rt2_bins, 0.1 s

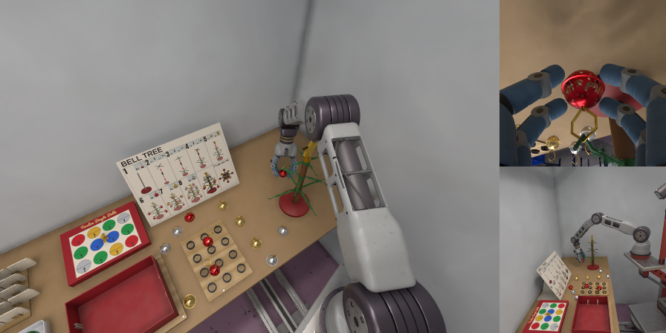R 701 -368 76, -23 29 -93, -80 -61 1, 32, tips 19 -24 146, 18 24 146, -18 24 146, -18 -24 146. Base. Camera 360 223 939, 43 -46 -78, -73 -68 0

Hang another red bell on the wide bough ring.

0 131 126 139 128 126 130 172 128 128 128 128 128 128 128 128 128 128 128 128 128 128 128
